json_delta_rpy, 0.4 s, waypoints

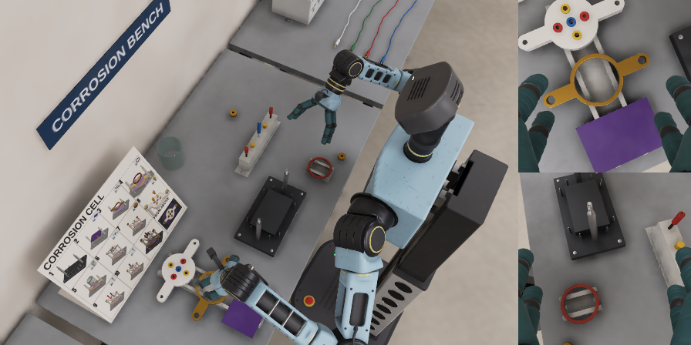R 364 -94 1078, 11 66 -74, 99 -17 0, 112, tips 19 -66 131, 19 66 131, -19 66 131, -19 -66 131. L 338 430 1031, 41 -16 -90, -32 -95 2, 97, tips 19 59 132, 19 -55 133, -19 -55 133, -19 55 133. Base. Camera 49 750 2329, 25 -43 -87, -84 -54 3

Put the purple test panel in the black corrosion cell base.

{"right": {"position": {"x": 0.2, "y": 0.1, "z": 0.0}, "thumb": {"thumb_x": 0.0, "thumb_y": 0.2, "thumb_z": 0.1}, "index": {"index_x": 0.0, "index_y": -0.4, "index_z": 0.2}, "middle": {"middle_x": 0.0, "middle_y": -0.4, "middle_z": 0.2}, "ring": {"ring_x": 0.0, "ring_y": 0.3, "ring_z": 0.1}}, "left": {"position": {"x": -16.0, "y": 22.8, "z": -48.6}, "rotation": {"roll": 5.0, "pitch": 11.2, "yaw": 54.4}, "grip": 0.98, "thumb": {"thumb_x": 0.0, "thumb_y": 3.9, "thumb_z": -1.6}, "index": {"index_x": 0.0, "index_y": -7.7, "index_z": -2.6}, "middle": {"middle_x": 0.0, "middle_y": -7.7, "middle_z": -2.6}, "ring": {"ring_x": 0.0, "ring_y": 7.7, "ring_z": -2.6}}, "base": {"forward": -0.1, "left": 0.1, "turn_left": 0.0}}
